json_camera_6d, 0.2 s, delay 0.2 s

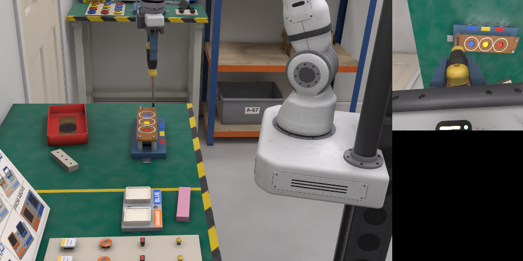R -124 -219 1450, -4 89 46, 21 46 -86, 31. Base. Camera 691, 4 -89 -45
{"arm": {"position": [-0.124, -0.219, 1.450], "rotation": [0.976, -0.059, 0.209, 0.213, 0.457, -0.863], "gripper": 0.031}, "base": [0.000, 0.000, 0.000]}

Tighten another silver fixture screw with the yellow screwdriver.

{"arm": {"position": [-0.124, -0.219, 1.454], "rotation": [0.741, 0.334, -0.583, -0.670, 0.312, -0.674], "gripper": 0.000}, "base": [0.000, 0.000, 0.000]}
